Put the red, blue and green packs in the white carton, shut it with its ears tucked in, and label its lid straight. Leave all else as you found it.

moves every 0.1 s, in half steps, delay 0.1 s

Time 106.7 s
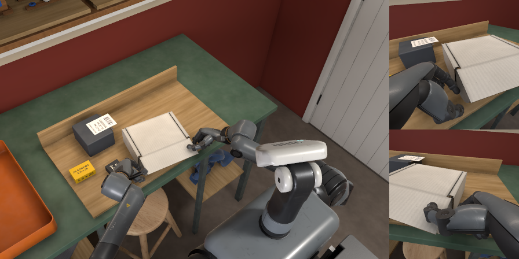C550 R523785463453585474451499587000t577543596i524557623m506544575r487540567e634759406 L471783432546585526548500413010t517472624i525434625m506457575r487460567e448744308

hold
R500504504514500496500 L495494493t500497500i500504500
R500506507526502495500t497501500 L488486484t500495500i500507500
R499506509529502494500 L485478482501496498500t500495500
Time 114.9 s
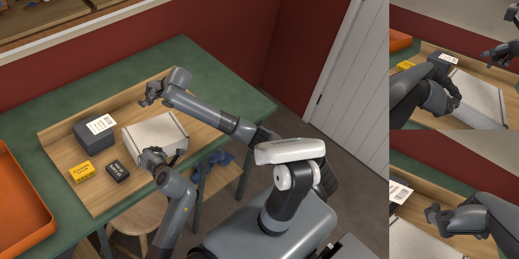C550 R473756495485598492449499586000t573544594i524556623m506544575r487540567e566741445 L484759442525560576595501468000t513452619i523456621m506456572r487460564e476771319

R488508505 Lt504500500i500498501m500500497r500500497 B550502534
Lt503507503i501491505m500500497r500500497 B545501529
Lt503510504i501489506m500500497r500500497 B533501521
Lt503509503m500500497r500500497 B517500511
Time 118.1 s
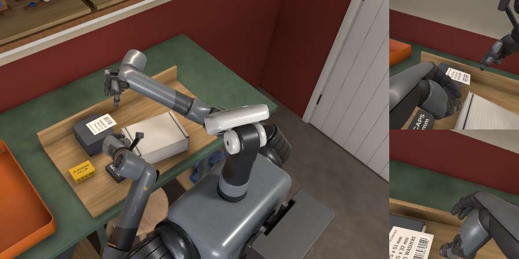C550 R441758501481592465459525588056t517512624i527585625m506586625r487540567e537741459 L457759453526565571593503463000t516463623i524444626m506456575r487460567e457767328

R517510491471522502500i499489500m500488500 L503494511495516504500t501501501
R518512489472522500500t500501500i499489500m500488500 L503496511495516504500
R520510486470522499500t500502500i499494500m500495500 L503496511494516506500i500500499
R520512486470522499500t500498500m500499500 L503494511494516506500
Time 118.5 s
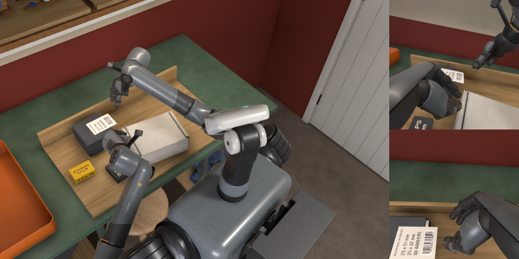C550 R444760498473582449473545585032t517522624i526571625m506571625r487540567e538743457 L458759455533569564587504451000t516464624i524444625m506456575r487460567e452764330

R520512486469522501500t500506499i500496499m500498499r500500499 L503494511494516503500e471478511
R520512486469522501500t500501500i500499500m500498500r500500499 L503496511494516503500
R519516488470522499500t500504499i500497499m500498499 L503496511495516504500
R517516491472522500500t500499500i500501500m500499500r500500501 L505494512495518504500
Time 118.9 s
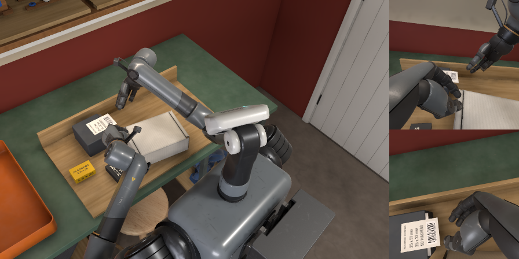C550 R449763495463568437487564576027t517525623i525569625m506570624r487540566e539747455 L459758457538573556580505440000t517464624i524444624m506456575r487460567e446760333

R514516492471522502500r500500501 L505494512494518506500
R512514495469522501500 L503494511494516506500
R508516498470522499500 L503496511494516503500
R504516500470522499500 L505496512494516503500
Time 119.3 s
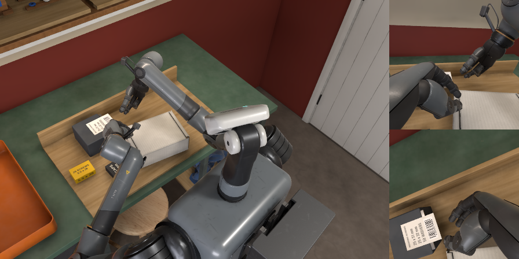C550 R451765493451553430499579561028t517525623i526569625m506569624r487540567e539749452 L460757460542577548571505430000t517464624i524444624m506456575r487460567e442755336

R502516504469524501500 L505496512495516504500
R498516508471524502500 L503496511495516504500
R495516509472522500500 L504494509495516504500
R490516508472522500500 L504494509494516506500
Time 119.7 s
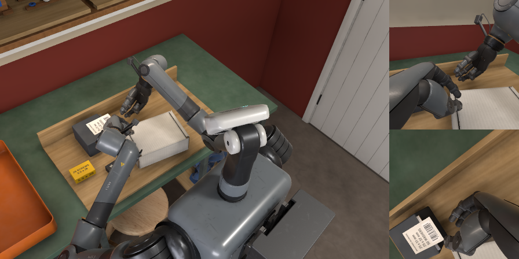C550 R451769494439536430508591540028t517525623i526569625m506569624r487540567e537750451 L461756462545581539562504422000t517464624i524444624m506456575r487460567e439751340

R487518506470522499500 L503496511494516506500
R486518501469522501500 L503496511495516504500
R488516497472522500500 L504496509495516504500
R493510496484514500500 L501496505496510502500
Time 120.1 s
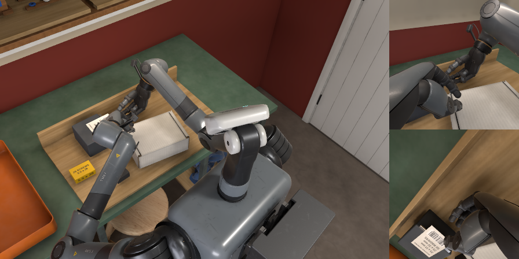C550 R447772495427520434513598516028t517525623i526569625m506569624r487540567e534749450 L462756464546584530552503414000t517464624i524444624m506456575r487460567e436746344

R497502498
hold
R500500500500500500500
hold
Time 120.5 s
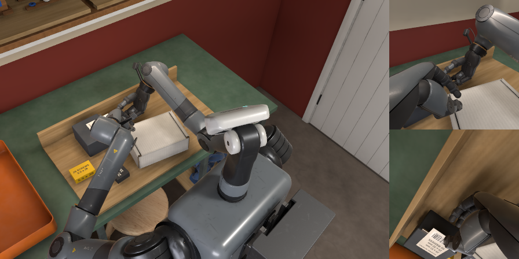C550 R446773495425517437514598511028t517525623i526569625m506569624r487540567e534749449 L462755464546584528549502413000t517464624i524444624m506456575r487460567e436745344

hold
Re521500515
Re540496530
Re545490533
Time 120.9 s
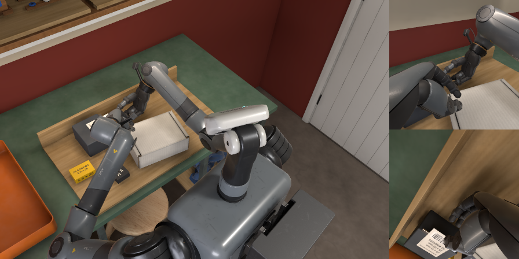C550 R446773495425518437514598511028t517525623i526569625m506569624r487540567e538749452 L462755464546584528549502413000t517464624i524444624m506456575r487460567e436746344

Re543484534 L502500501
R501502498e543480534
Re538476534
Re535470535
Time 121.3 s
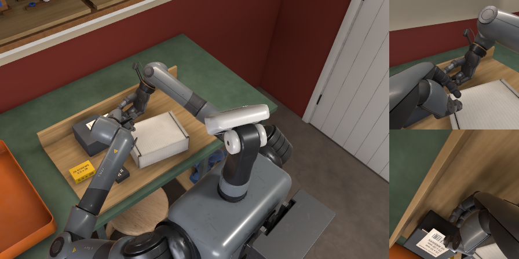C550 R446773495425518437514598511028t517524623i526569625m506569624r487540567e547745460 L462755464546584528549502413000t517464624i524444624m506456575r487460567e436746344

Re531466534
R502500501
Re507488508
hold
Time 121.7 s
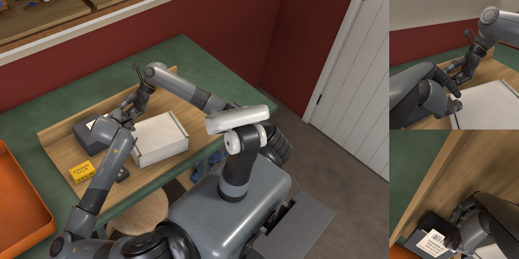C550 R446773495424517437513598511028t517524623i526569625m506569624r487540567e552740465 L462755464546584528549502413000t517464624i524444624m506456575r487460567e436746344

hold
R501500498
R499500497
R489496491
R479494485500498500500
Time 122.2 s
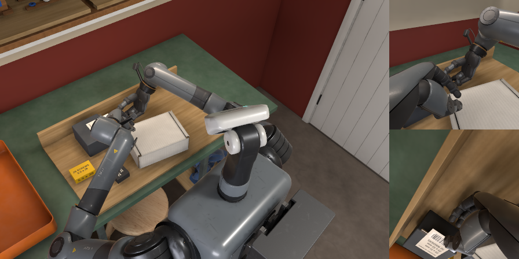C550 R446773495424518437513598511028t517524623i526569625m506569624r487540567e551740465 L462755464546584528549502413000t517464624i524444624m506456575r487460567e436746344

R473494482
R473496479
R477498480
R483500485
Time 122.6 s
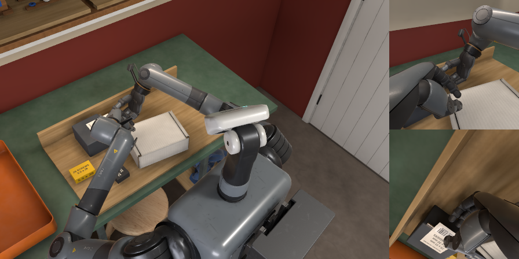C550 R440772490425518436513598511028t517524623i526569625m506569624r487540567e548739464 L462755464546584528549502413000t517464624i524444624m506456575r487460567e436746344

R491500492
hold
hold
hold
hold
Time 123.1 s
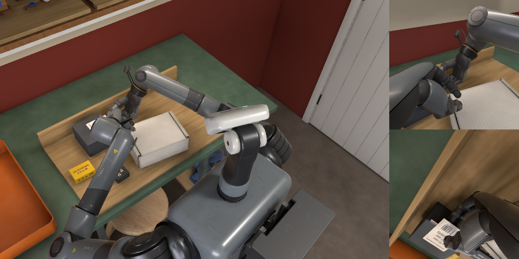C550 R439772489425518436513598511028t517525623i526569625m506569624r487540567e547740463 L462755464546584528549502413000t517464624i524444624m506456575r487460567e436746344

Rt500502500i500498500m500498500
Rt500504500i500495500m500496500
hold
Rt500504500i500495500m500496500
Rt500503500i500495500m500496500
Rt500503500i500495500m500496500
